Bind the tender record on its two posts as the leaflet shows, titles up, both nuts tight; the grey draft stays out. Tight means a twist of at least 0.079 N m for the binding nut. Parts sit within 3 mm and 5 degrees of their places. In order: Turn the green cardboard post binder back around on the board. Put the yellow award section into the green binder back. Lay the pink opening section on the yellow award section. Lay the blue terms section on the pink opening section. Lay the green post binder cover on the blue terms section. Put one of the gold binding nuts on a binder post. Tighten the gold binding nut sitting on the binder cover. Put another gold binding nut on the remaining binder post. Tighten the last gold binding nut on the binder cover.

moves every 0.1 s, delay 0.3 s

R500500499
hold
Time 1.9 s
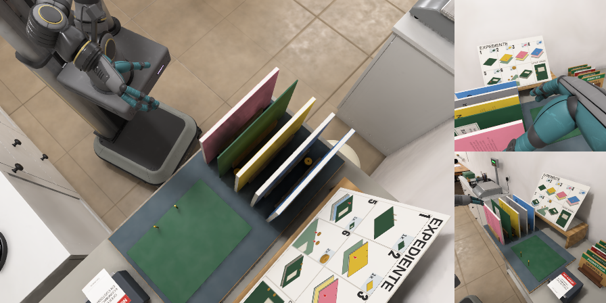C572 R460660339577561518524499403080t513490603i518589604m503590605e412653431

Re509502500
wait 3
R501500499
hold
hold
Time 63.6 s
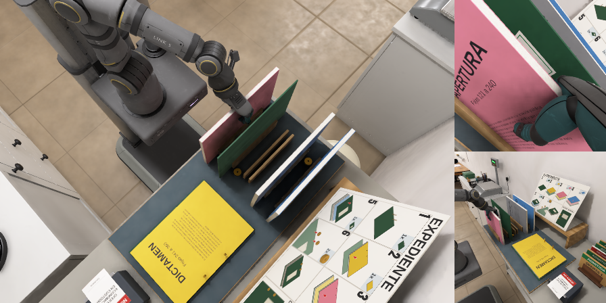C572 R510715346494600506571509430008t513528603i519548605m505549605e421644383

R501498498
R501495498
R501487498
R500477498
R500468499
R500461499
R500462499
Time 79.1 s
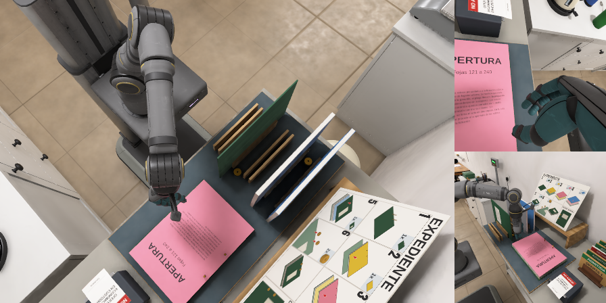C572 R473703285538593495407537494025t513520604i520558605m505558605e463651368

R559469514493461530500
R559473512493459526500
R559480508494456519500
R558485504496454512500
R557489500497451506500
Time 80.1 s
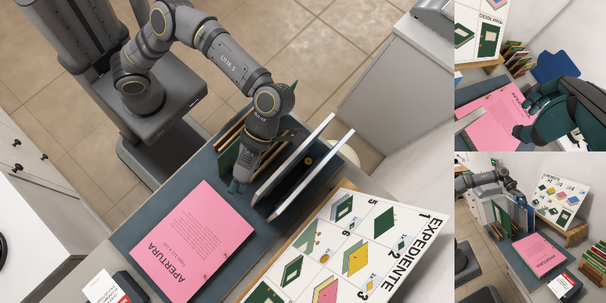C572 R512686291493599488456486411025t513520604i520558605m505558605e471656378

R557497498502450499500
R556499501504452500500
R555505508507455502500
R553511514510459504500
R549515519512464505500
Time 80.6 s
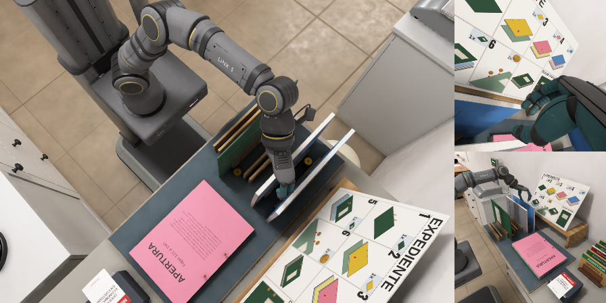C572 R536684291501599487526488404025t513520604i520558605m505558605e467654372

R543518521513470506500
R534516518512477505500
R524513514510483504500
R514508508
hold
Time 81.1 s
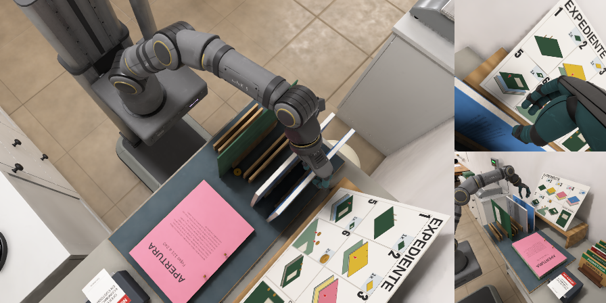C572 R554689299497600500565503424025t513520604i520558605m505558605e475662361

hold
hold
hold
hold
hold
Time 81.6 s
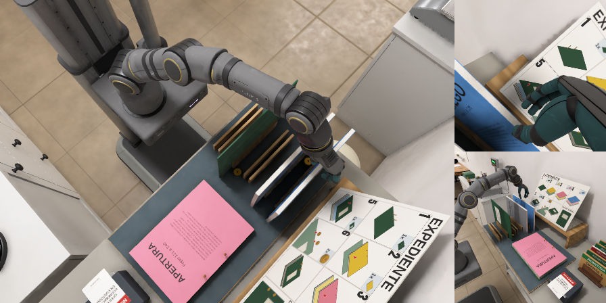C572 R557691301494600505572508431025t513520604i520558605m505558605e477666357

hold
R498500499
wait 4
R499504500500500501500
R499510500
R499522500
R499533500
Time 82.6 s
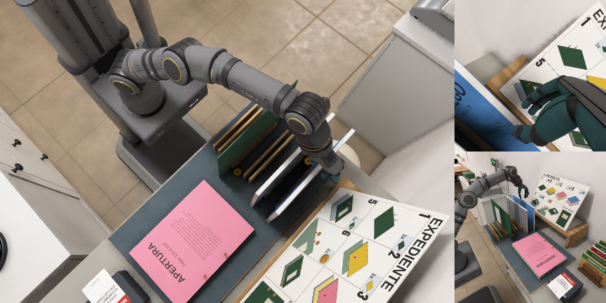C572 R557691301494600506572508431025t513520604i520558605m505558605e477665357

R499545500501500500500
R499550499
R499549499e502499510
R499541500
R499529500
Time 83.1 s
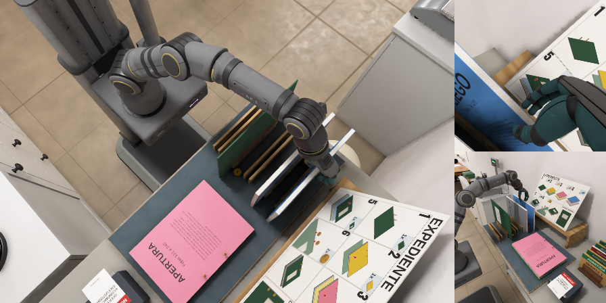C572 R557700301494600506572509431025t513520604i520558605m505558605e476664360

R499518500
hold
hold
hold
hold
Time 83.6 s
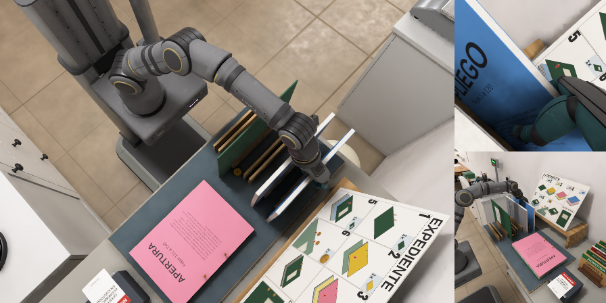C572 R557714301493600506572509431025t513520604i520558605m505558605e477663362

Rt500505500i500495500m501496500
hold
Rt500505500i500495500m500496500
Rt500499500i500495500m500496500
Ri500495500m500496500
Ri500495500m500496500
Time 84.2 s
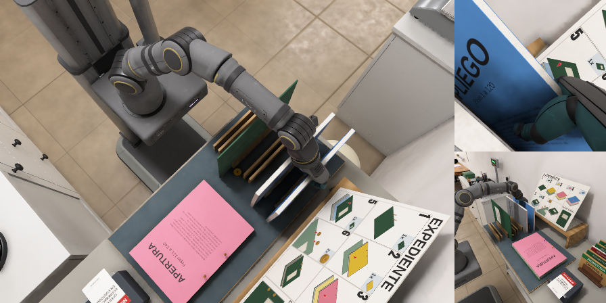C572 R557715301494600506572509431017t513524604i520554605m506555605e477663362

Ri500499499m500496500
Ri500500499m500496500
Rt500502500i500498499m500501500
Rt501509498i499494499m499498499
Rt502516495i498490497m499494496
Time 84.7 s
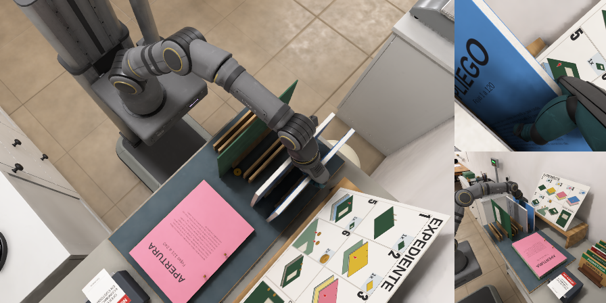C572 R557715301494600506572509431014t512523604i520550605m506550605e477663362

Rt502518493i498488496m499491495
R500501499t501514495m500491496
hold
R501499498t501514495
R501495498i497489496
R501488498
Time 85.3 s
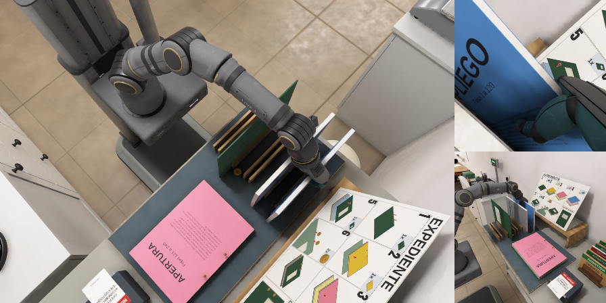C572 R557715301494600506572509431007t513528603i520548605m505548604e477663362

R500478499
R499467499
R498461500
R499461499
R499467500
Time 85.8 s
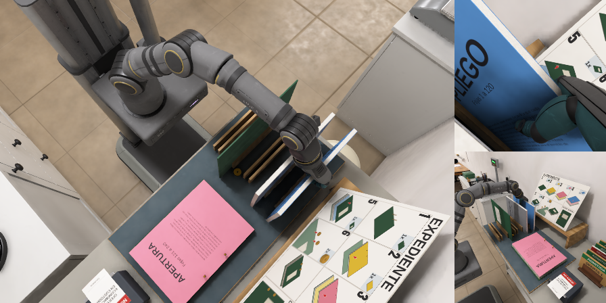C572 R558712301493600506572509431007t513528603i519548605m506548604e477664362

R499476500
hold
hold
hold
hold
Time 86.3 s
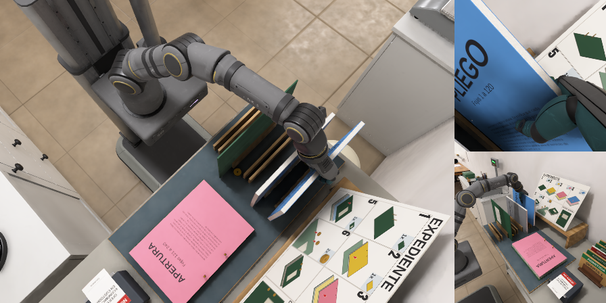C572 R557701300493600506572509431007t513528603i519547605m506548604e477665360

R495496496
R491494492
R482492483
R473490474
R461490462
R451490453
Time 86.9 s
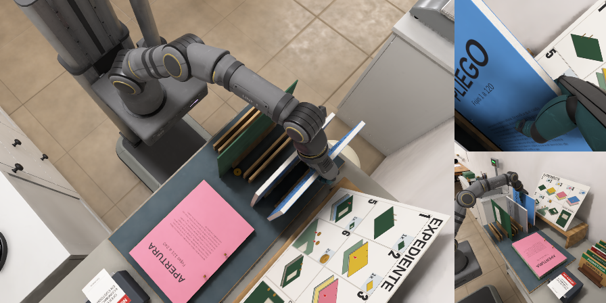C572 R556700299493600506572509431007t513528603i519547605m506548604e476664359

R442492445t500515495i499490496
R437495441
R435496439
R434497438
R433497437
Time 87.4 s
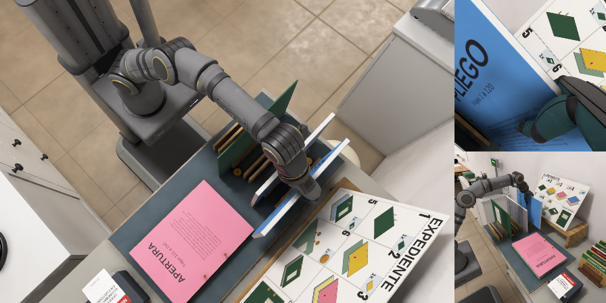C572 R543697286493600506572509431007t513528604i519547605m506548604e471661354

R433498439500501501500
R434498444500503501500
R437499453502506502500
R440499468504511503500
R444499482507517504500
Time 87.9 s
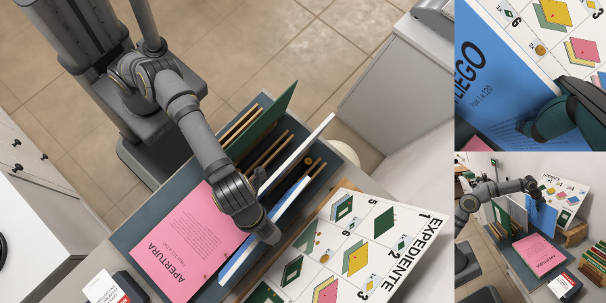C572 R517697260493600507571510431007t512528604i520547605m506548604e462664339

R447499497509522506500
R450499508510526507500
R451499514511528507500
R451500517512529506500e498487513
R451500517513529505500e497490510
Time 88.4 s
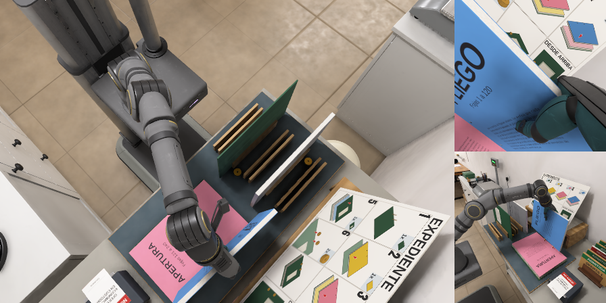C572 R496697250491598515557518420007t512528604i520547605m506548604e457665334

R451500517514529504500
R452500516515529504500
R454501516515529503500
R459503515515529502500
R464504515515529500500
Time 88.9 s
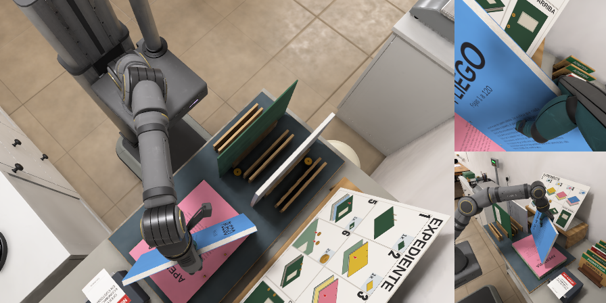C572 R478698256493594534524534409007t512528604i520547605m506548604e455661338

R468505514515529499500
R472506514515529497500t502515494
R474507513515529497500
R476508513515529496500
R476508513515529495500
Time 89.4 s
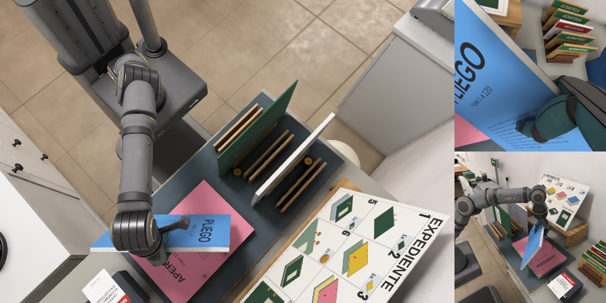C572 R465699261506587550492550414007t512528604i520547605m506548604e453660338

R476508513514529493500
R476507514513529492500
R476507514512529491500
R477508515512529491500
R478508514511529490500
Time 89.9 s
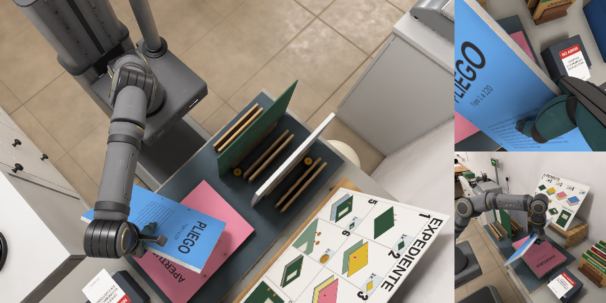C572 R455702267534574558464567435007t512528603i520548605m506548605e449660336

R481509512510529489500
R485510510509529489500
R491511508508529488500
R496513506507529487500e497495506
R499513504506529487500e498494507
